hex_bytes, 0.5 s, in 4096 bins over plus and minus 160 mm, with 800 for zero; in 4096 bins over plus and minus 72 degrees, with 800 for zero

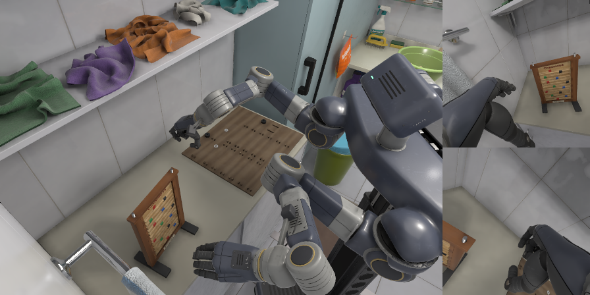R -120 698 719, -3 100 0, -87 -2 49, 23, tips 17 21 107, 16 75 107, 6 44 75, -10 40 66, -21 39 60. L 8 653 297, -18 92 34, 97 23 -9, 96, tips 15 12 123, 21 -106 124, 4 -106 125, -13 -107 122, -28 -104 102. Base. Camera 1852, 0 70 71, 100 0 0

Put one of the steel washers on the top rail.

2BF903AD0800800800CFC8038337F380C7A27F98078007FF8018007FD8008008008037FE802800800800000800800800800800800800800800800800800800800800800800800
